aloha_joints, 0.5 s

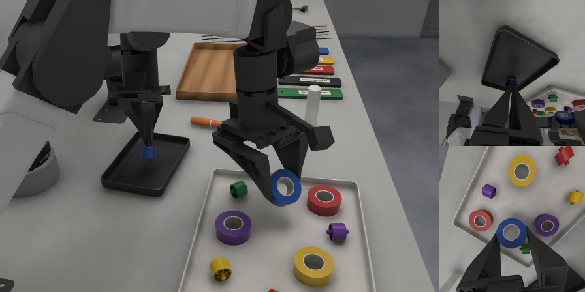R joints 45 42 62 75 99 -92, 428 -28 64, 11 -10 -99, -69 -73 -1, 51. L joints 57 -15 134 37 81 -21, 192 78 54, 9 -43 -90, 98 18 2, 5. Camera 418 -519 464, -14 81 -56, 99 16 0
[0.993, -0.266, 2.342, 0.641, 1.416, -0.373, 0.06, 0.788, 0.732, 1.085, 1.313, 1.719, -1.598, 0.69]

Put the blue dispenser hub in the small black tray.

[0.995, -0.250, 2.393, 0.568, 1.417, -0.370, 0.02, 0.788, 0.732, 1.085, 1.313, 1.719, -1.598, 0.64]
